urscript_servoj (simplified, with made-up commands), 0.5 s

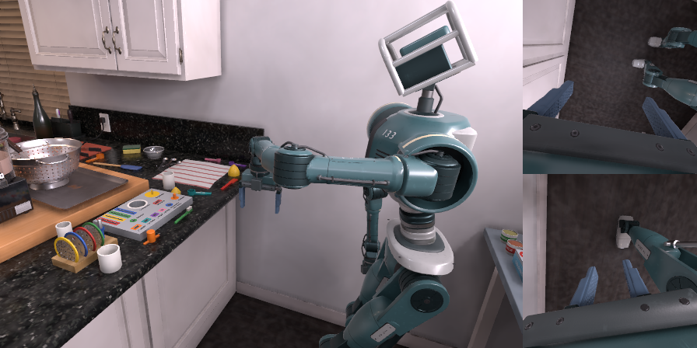R joints 2 27 -113 24 29 19 -113, 3 -334 478, -8 26 -96, -21 94 27, 40. L joints 92 11 -99 82 -86 81 -28, 476 -2 1021, -1 -1 -100, -99 14 0, 110. Torso joints 485. Base. Camera 312 970 1529, 15 -92 -37, -98 -17 2
right: servoj([0.0311, 0.4630, -1.9730, 0.4265, 0.5104, 0.3379, -1.9649])
right: rq_move(161)
left: servoj([1.6126, 0.2001, -1.7299, 1.4280, -1.4993, 1.4222, -0.4885])
left: rq_move(0)
set_torso([0.485])
set_base([0.000, 0.000, 0.0000])

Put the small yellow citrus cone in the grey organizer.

right: servoj([0.0320, 0.4607, -1.9780, 0.4218, 0.5088, 0.3411, -1.9583])
left: servoj([1.6112, 0.1972, -1.7301, 1.4218, -1.4983, 1.4228, -0.4919])
set_base([0.137, -0.034, -0.0768])
